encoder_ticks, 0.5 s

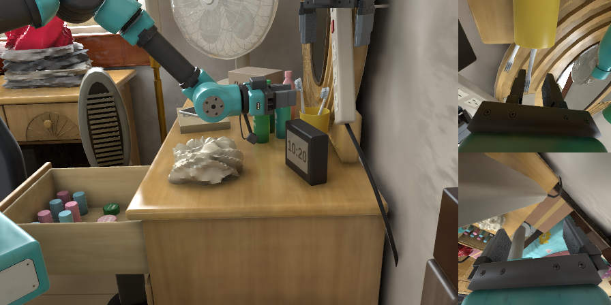R joints 0 34 86 -23 62 11, 670 -357 1024, 0 0 -100, 0 -100 0, 94. L joints -12 74 73 148 49 -7, 805 -164 867, 79 -61 0, 60 79 14, 32. Camera -8 -739 1115, 67 65 -37, 68 -73 -5
2052,2434,3022,1789,2757,2169,94,1914,2892,2884,3734,2610,1966,32

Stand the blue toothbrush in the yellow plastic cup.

2052,2433,3023,1789,2757,2170,94,1932,2753,3114,3747,2691,1917,94
